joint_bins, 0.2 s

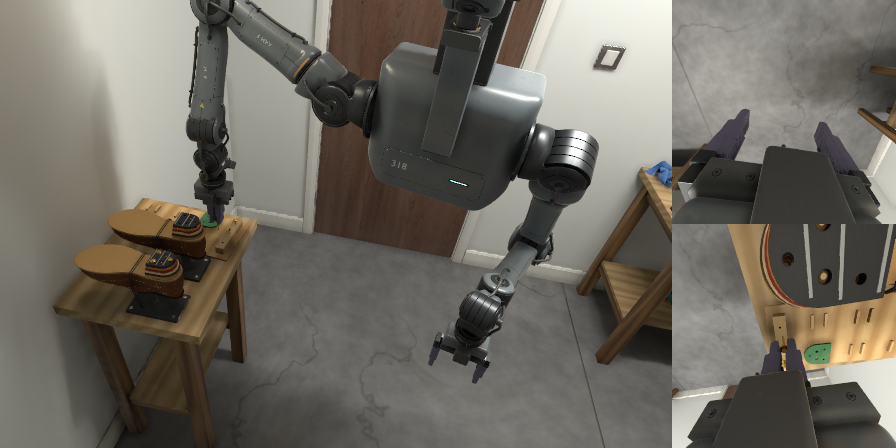R joints 3 120 -73 126 -17 -4 87, 126 -549 133, 0 0 -100, 22 -98 0, 10. L joints -27 7 -13 132 0 -104 15, 260 188 78, 0 0 -100, 0 -100 0, 94. Torso joints 464. Base. Camera 956 88 1014, -72 -24 -65, -39 92 9

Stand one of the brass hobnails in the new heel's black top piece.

134 153 136 136 121 148 133 1 128 128 128 128 128 128 128 255 128 128 128 128
